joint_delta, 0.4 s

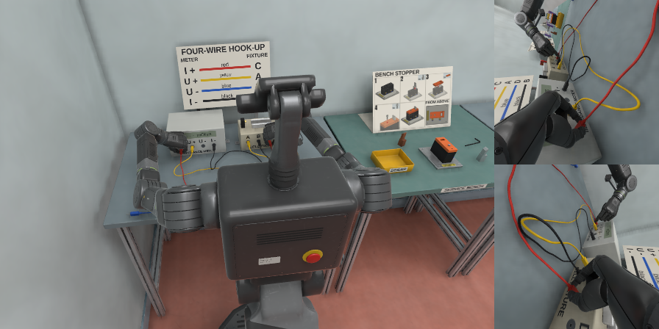R joints 54 16 -36 63 65 -66 -80, 638 -96 60, 48 0 -88, 0 100 0, 1, tips 16 35 124, 17 57 127, 7 45 63, -10 43 56, -22 42 51. L joints 50 28 -13 56 69 -78 -104, 634 311 59, 52 1 -85, -3 100 0, 2, tips 16 -34 124, 17 -56 126, 7 -45 63, -10 -43 56, -22 -42 51. Torso joints 356. Base. Camera -481 127 892, 76 -8 -65, -12 -99 -2

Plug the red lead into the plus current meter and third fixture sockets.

R521482502441508508467499t503528488i505470485m500500500r500500500l500500500 L535485492433495511468498t503474489i505527487m500500500r500500501l500500500 B500500500
